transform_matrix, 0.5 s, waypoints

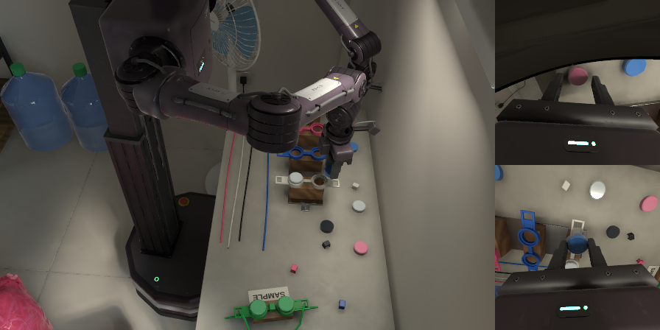R 495 -88 128, 0 -1 -100, 36 -93 1, 35. L 547 221 30, 0 0 -100, -15 -99 0, 50. Base. Camera 425 -903 1057, -13 64 -76, 98 19 -1
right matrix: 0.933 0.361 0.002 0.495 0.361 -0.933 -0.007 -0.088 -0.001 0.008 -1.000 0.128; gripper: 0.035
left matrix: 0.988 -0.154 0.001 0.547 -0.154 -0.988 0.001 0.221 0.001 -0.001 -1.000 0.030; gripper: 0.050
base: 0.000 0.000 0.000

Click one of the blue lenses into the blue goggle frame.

right matrix: 0.932 0.362 0.006 0.459 0.362 -0.932 -0.003 0.009 0.004 0.005 -1.000 0.110; gripper: 0.025
left matrix: 0.988 -0.153 0.002 0.547 -0.153 -0.988 0.001 0.222 0.002 -0.001 -1.000 0.030
